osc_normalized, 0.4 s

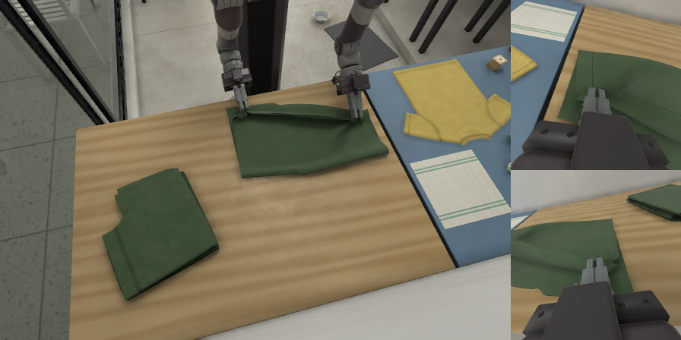R 364 -176 43, 94 4 -34, 5 -100 1, 5. L 487 179 45, 83 -1 -55, -2 -100 -1, 5. Base. Camera 996 -284 841, -44 10 -89, 24 97 -1

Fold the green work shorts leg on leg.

[-0.006, 0.002, -0.007, 0.006, -0.006, 0.001, 0.85, -0.004, 0.000, -0.003, 0.000, 0.000, 0.000, 0.91, 0.000, 0.000, 0.000]
